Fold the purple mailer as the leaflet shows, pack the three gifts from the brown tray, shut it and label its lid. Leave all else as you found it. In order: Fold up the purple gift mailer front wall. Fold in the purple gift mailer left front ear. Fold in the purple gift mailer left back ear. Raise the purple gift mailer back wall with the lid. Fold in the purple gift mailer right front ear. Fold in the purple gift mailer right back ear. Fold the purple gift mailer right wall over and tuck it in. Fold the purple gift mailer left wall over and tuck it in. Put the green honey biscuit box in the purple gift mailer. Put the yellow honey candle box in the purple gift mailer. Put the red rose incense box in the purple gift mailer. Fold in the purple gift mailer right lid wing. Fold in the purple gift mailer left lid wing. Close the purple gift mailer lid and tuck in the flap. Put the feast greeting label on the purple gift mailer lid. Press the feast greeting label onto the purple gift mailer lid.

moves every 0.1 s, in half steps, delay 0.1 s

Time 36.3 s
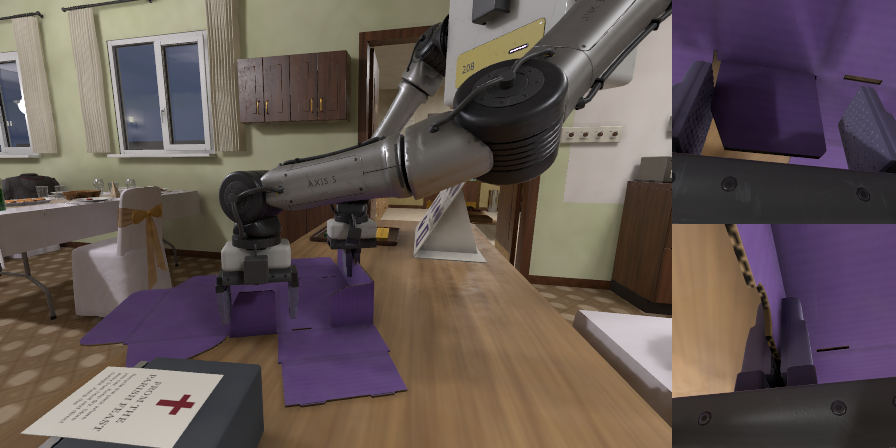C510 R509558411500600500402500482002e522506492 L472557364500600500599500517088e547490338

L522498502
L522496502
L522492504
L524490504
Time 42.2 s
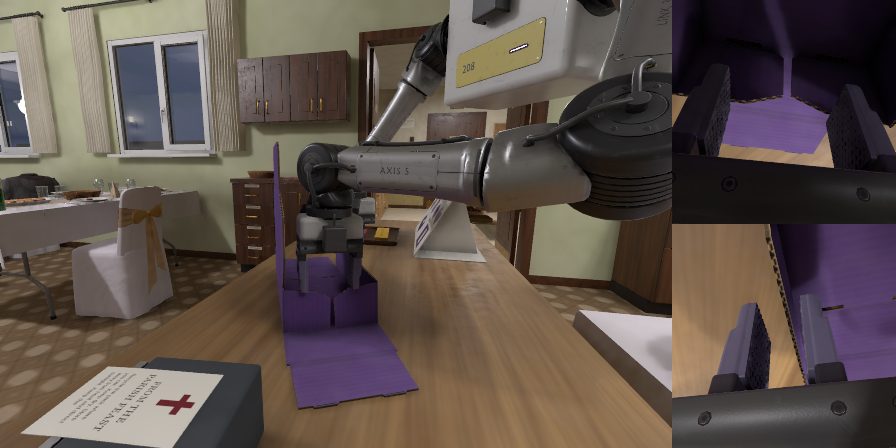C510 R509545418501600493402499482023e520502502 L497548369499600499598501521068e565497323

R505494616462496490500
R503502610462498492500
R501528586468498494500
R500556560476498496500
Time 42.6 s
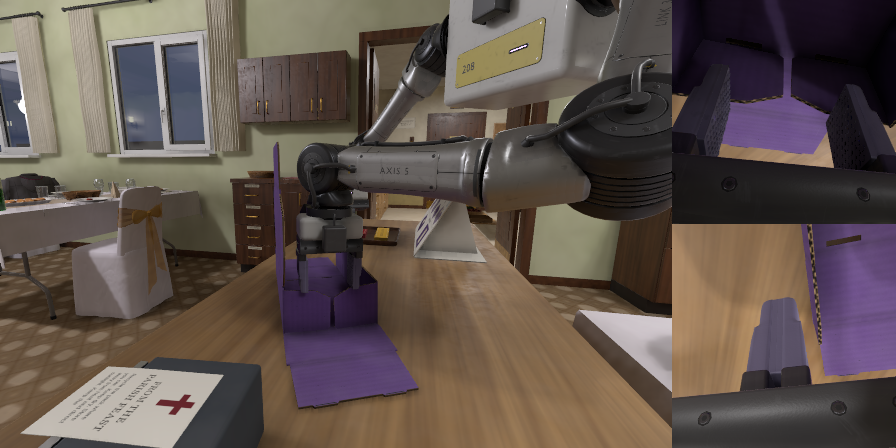C510 R509543442507594466402500480000e530486538 L497548369499600499598501521068e565497323

R498570528
R490564506
R466538492
R440514488500500500500
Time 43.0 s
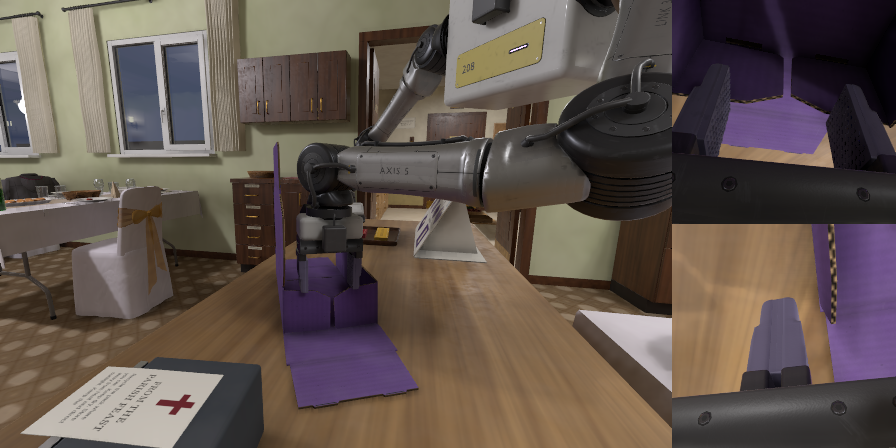C510 R509555448509591459402500479000e533486539 L497548369499600499598501521068e565497323

R430500484500500498500
R440500474502500494500
R452500460502502492500
R464500446502502490500
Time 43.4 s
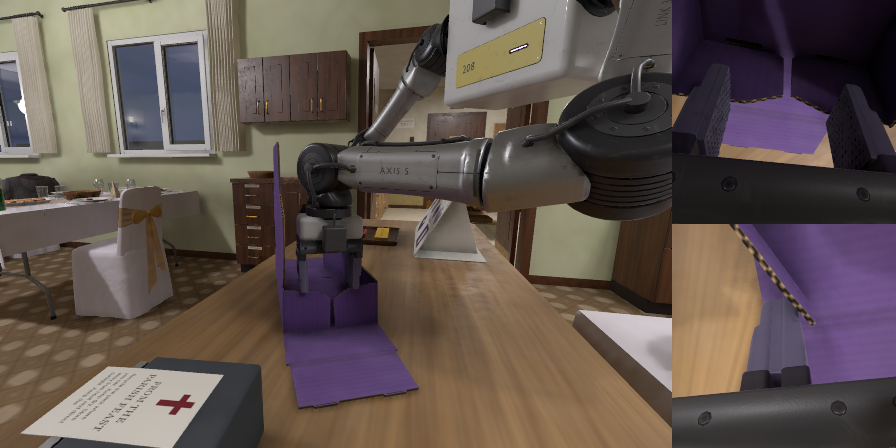C510 R495557443512591459402503479000e525490529 L497548369499600499598501521068e565497323

R484500436502500488500
R500500432504500488500
R512500436504500486500
R518498438502500486500
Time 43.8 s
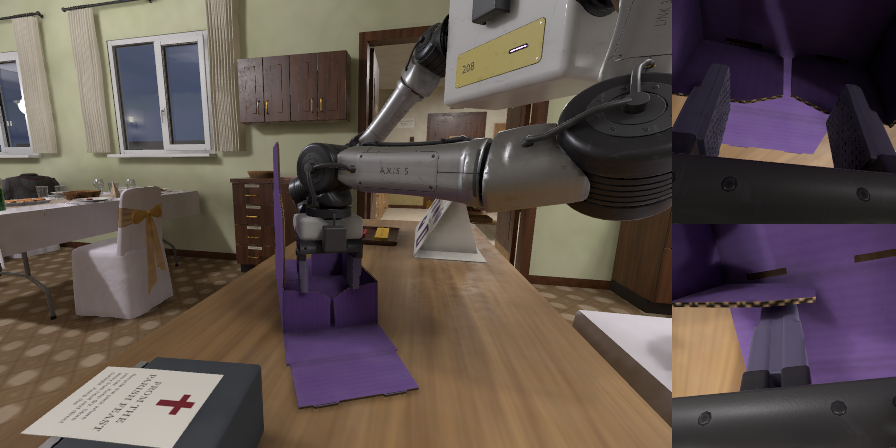C510 R492557430519590461403511479000e520495517 L497548369499600499598501521068e565497323

R530500442502500488500
R544502448502500488500
R558502460
R558500474
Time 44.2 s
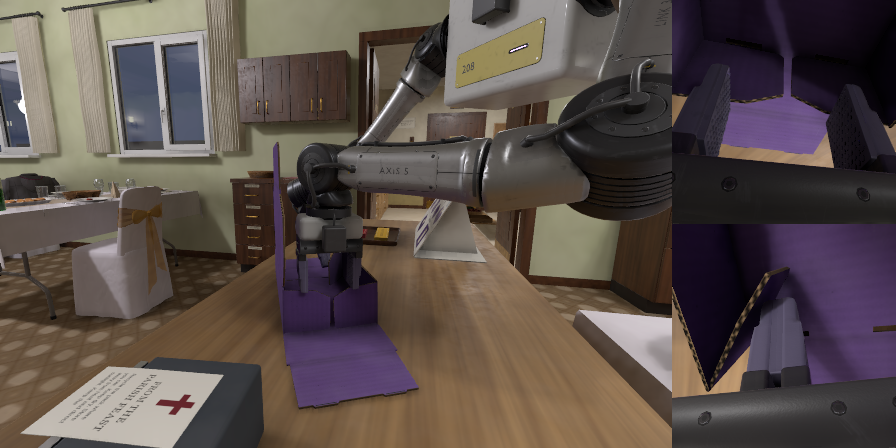C510 R499557418527589462404520479000e520499509 L497548369499600499598501521068e565497323

R540500490
R516500498
hold
hold
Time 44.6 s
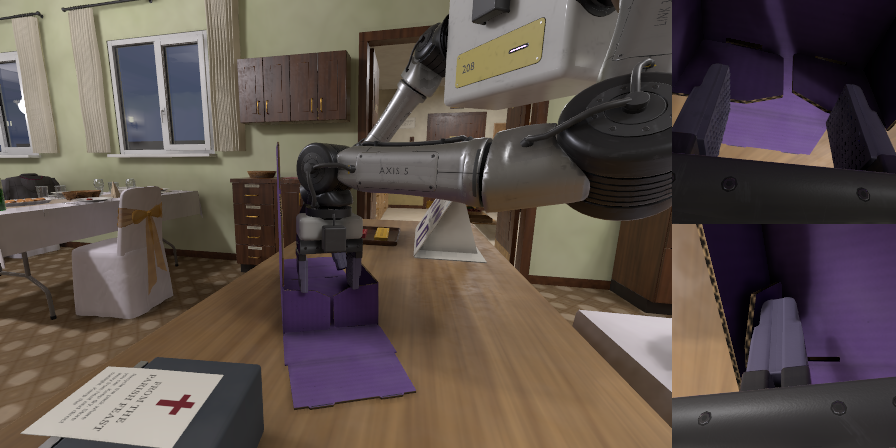C510 R505556416527589462404520480000e522501508 L497548369499600499598501521068e565497323

R496476506496502506500
R484452512492504514500
R462436530488506520500
R444438546484506522500
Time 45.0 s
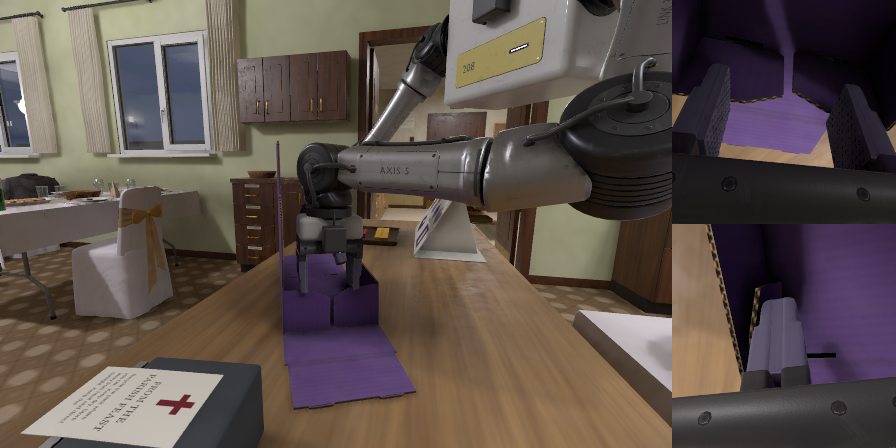C510 R503550417520589459403513481000e521498514 L497548369499600499598501521068e565497323

R428458561484504520500
R419482571484502516500
R413496577486500508500
R411500573486500500500
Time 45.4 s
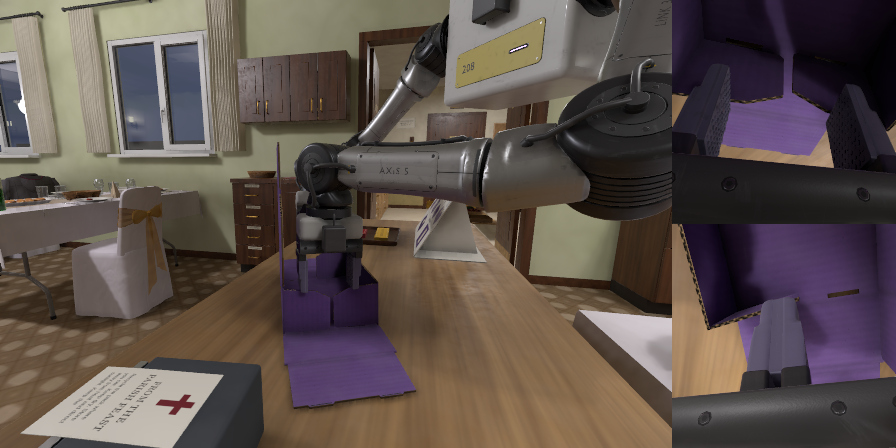C510 R490543428509586449402500483000e521491524 L497548369499600499598501521068e565497323

R402500559488500496500
R400508539492500496500
R410528515
R432552498
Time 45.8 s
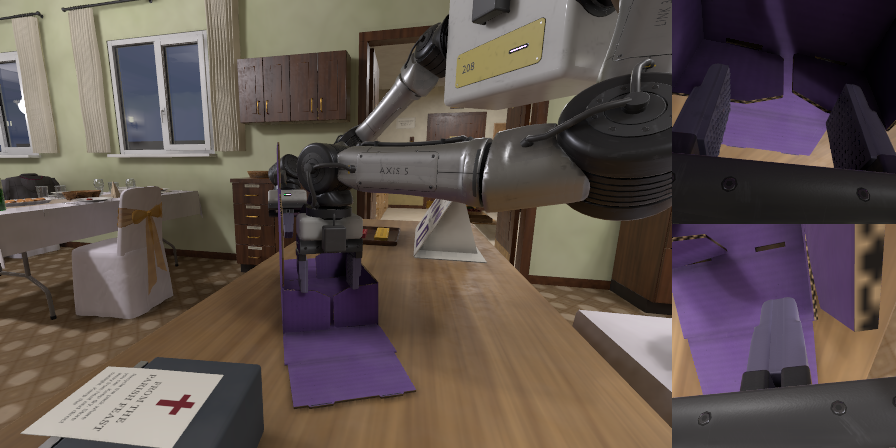C510 R467544440510581442402499482000e516487524 L497548369499600499598501521068e565497323

R462566488
R492564488
R534542500
R564518510
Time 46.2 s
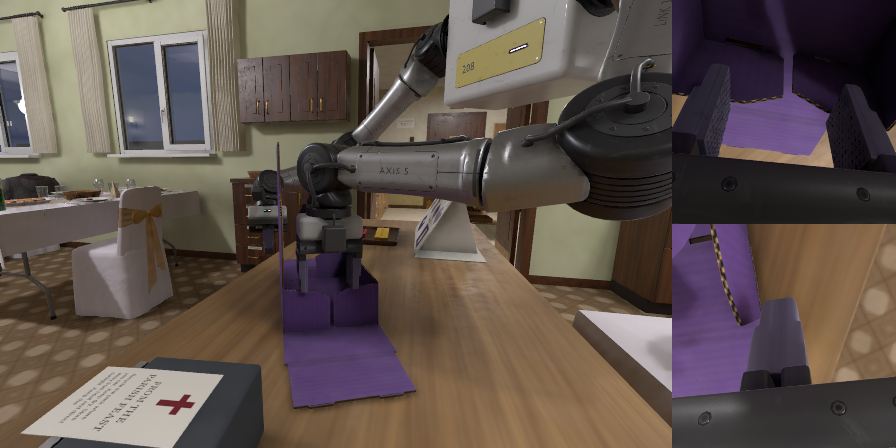C510 R461556438510581442402500482000e516492517 L497548369499600499598501521068e565497323

R574504513502500506500 L506522500
R570502500502500514500
R564502480502500524500
R558502464500500530500
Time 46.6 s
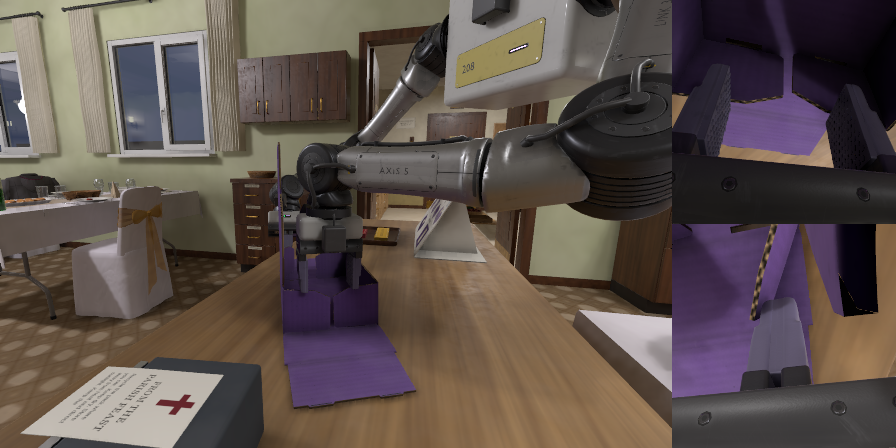C510 R475556439504582443402493483000e523492526 L497548369499600499598501521068e565497323

R544500446498500536500
R530500436496500538500
R518498432496502538500
R508498434498502538500
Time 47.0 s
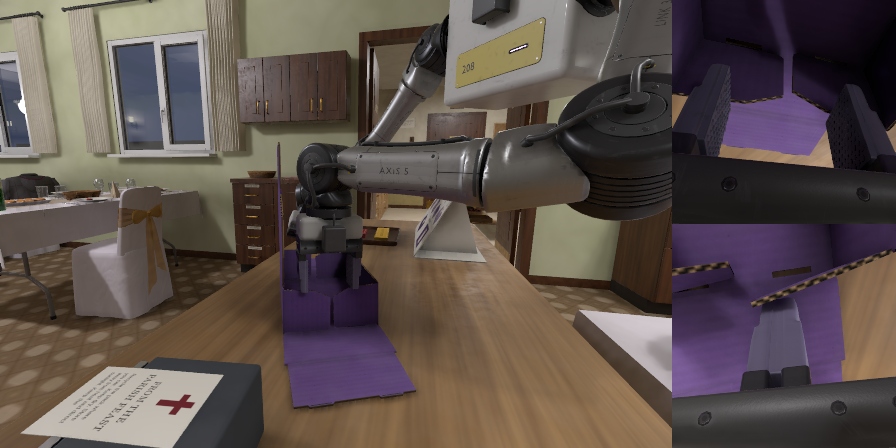C510 R482557430486580442406471483000e528496524 L497548369499600499598501521068e565497323

R492500434498502538500
R478502434498502536500
R468502444500502522500
R466508458502504510500
